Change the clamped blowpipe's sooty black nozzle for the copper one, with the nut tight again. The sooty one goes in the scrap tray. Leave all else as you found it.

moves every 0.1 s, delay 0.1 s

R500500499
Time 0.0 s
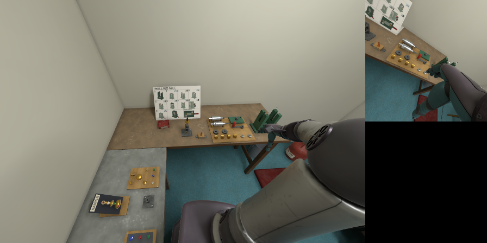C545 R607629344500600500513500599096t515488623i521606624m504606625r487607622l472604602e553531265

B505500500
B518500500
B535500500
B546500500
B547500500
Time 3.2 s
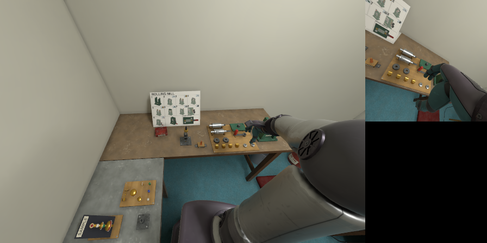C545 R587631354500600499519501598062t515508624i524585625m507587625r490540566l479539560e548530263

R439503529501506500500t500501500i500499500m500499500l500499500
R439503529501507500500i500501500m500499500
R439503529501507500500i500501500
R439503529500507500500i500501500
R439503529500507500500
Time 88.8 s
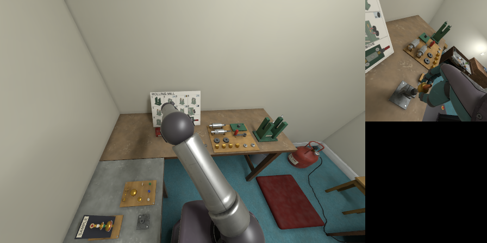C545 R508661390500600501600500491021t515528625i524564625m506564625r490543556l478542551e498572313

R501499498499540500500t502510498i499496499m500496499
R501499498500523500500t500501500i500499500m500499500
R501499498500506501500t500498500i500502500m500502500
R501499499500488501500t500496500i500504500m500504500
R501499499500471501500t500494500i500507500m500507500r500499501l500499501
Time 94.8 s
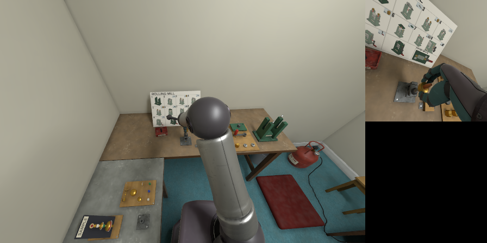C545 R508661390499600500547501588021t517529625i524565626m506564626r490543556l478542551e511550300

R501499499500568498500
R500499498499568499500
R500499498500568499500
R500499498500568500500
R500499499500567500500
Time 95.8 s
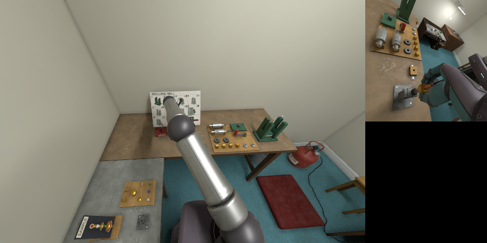C546 R508661390501600500586500449023t515527625i524565625m506564626r490543556l478542551e500580320

R501499498500480501500t501496500i500505500m500505500
R501499499500462501500t500495500i500507500m500507500r500498504l500498503
R501499499500447500500t500497500i500504500m500505500l500499503e495461469
R501499499500437500500r500498507l501498506
R501499498500433500500l501500504
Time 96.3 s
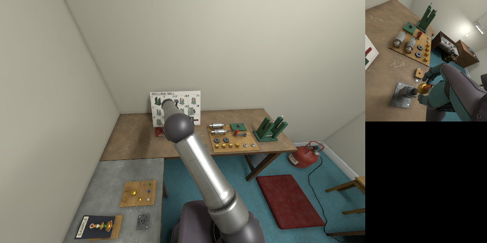C545 R508661390500600500600500499034t516522625i524571625m506571625r490541560l478540554e499568311

R501498498501432500500t500501500l500500503
R500499498501431500500r500500502l500500502
R500499498501431500500r500500502
R500499498501431500500r500500502
R500499498501435500500l500500501
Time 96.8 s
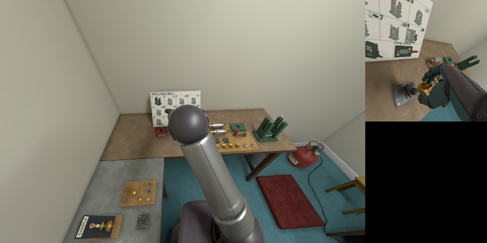C545 R508661390500600499557501582034t516522625i524571625m506571625r490541565l478540558e508552300

R501499498500439500500
R501499499500445501500r500500501
R502498500501452501500l501499501
R502497501501457501500e586502521
R501497500501460501500
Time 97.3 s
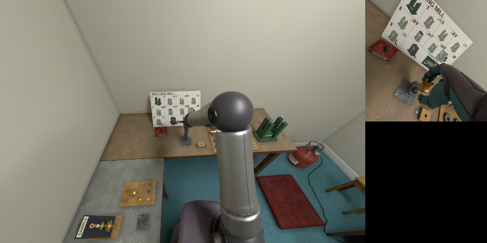C545 R508662390501600499483501598034t516523625i524571625m506571625r490541566l479539560e536547305

R501498500501459501500e596525522
R501497501501457502500
R502496501501455502500e600555521
R501495502500448502500e596575523
R502495502500441502500
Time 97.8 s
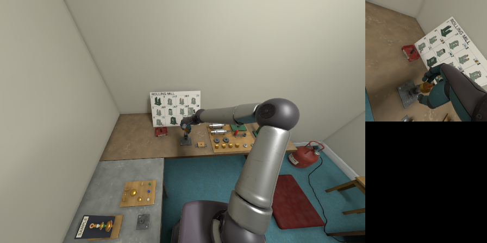C545 R507662390502600499428502569034t516523625i524571625m506571625r490541566l479539560e574563314

R503496502500435502500
R504497502500433502500
R503498501500432502500
R501499500499432501500
R500500499499432501500
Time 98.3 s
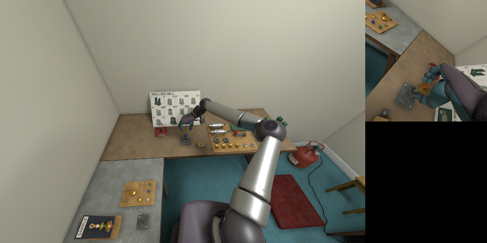C545 R508661390501600501402501481034t516523625i524571625m506571625r490541566l479539560e583594327

R500500498499432500500t499505500i500497500m500496500
R500500498499440500500t499506500i500496500m500495500
R500499498499450500500t500506500i500496500m500495500
R500499498499468500500t500506500i500496500m500495500
R501499498499483500500t500501499i500495500m500494499
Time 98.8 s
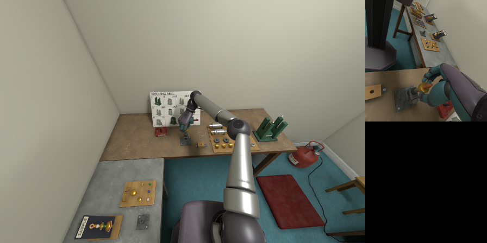C546 R507661390499600500445500416024t515527625i524567625m506566626r490541566l479539560e560602337

R501499498m500499500
Rt500507498i499499499m500498499e496505502
Rt500514497i499498499m500496498r500500498l500500498
Rt501519495i499495498m500493497r500500497
Rl501500497
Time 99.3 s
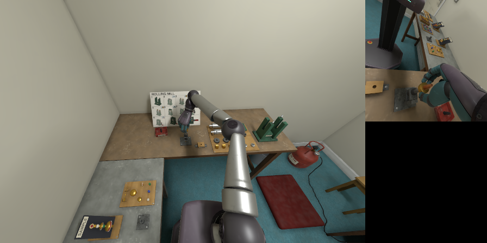C546 R507662390500600500450500414021t515529624i524566625m506565625r490541565l479539558e558604338

Rr500500497
R501499498500504500500t501516496r500500497l501501497
R501499498500515500500i499494499
R501499498500530500500r500500497l500500498
R502499499501547500500l500500498
R502499499500558500500r500501497l500500498e562482475
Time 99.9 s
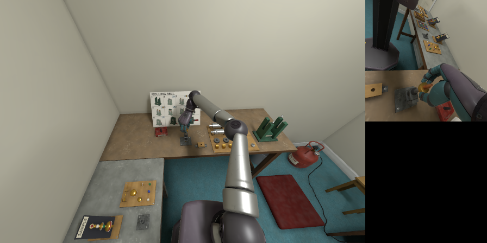C546 R508662390500600500434500425021t515529625i524565625m506565625r490540560l479540554e567601335

R502499498500565500500
R501499498500568501500m499492497r500501498l500501498e556468464
R501499498501569501500
R501499498501569501500r499501498
R501499498501568501500
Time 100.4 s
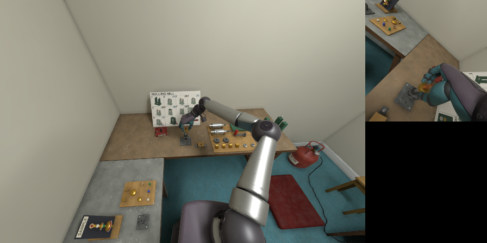C545 R507662390501600500400501509021t515530625i524566625m506565625r490541557l479541551e587586321

R500500498501566501500
R501500498501559501500
R501500498501553500500
R501500498501548500500e400442477
R501499499501544500500
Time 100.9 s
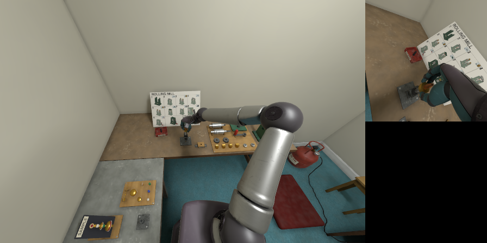C545 R507662390500600499443501582020t514530625i524565625m506566625r490542556l478541551e561554311

R502499499500541500500e402473478
R502499499500540499500t504515496i498493498r500501499l500501500e408485479
R502499499500544499500e412495479
R501499499501549498500
R501499499501555498500e426512485
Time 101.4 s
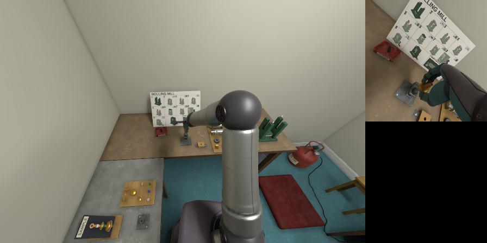C545 R508662390499600499501501600021t516530625i524566626m506565625r490543556l478542551e524547302

R501499499501561498500t500514496
R501499499500565499500
R501499499500567499500
R501499499500568499500
R501499499500568499500
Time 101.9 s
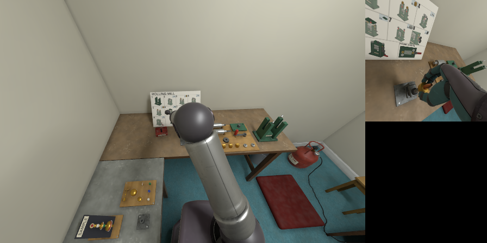C545 R508662390499600500578501562021t517529625i523566625m506564625r490543556l478542551e504557303

R501499498499568499500t499516495m501494498
R501499498499568499500
R501499498499563500500
R501499498499554500500
R501499498499539500500t500509498i500497499m500496499
